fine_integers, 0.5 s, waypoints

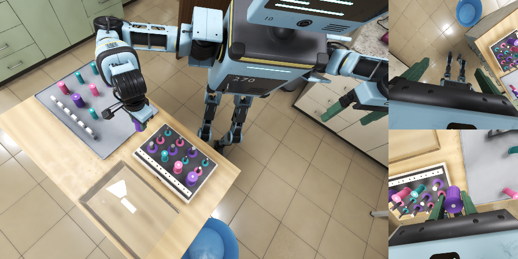R 347 -463 1053, 0 0 -100, -62 -79 0, 37. L 412 129 1285, 0 0 -100, 0 -100 0, 110. Base. Camera 695 -343 1692, -46 11 -88, -1 99 13
34700,-46263,105311,-29693,10241,-38,3723,41230,12851,128492,-31400,3,6,11000,0,0,0

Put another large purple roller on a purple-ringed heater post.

39015,-41816,103187,-29680,10227,-70,2616,41210,12854,128459,-31407,3,12,11000,-1,0,0
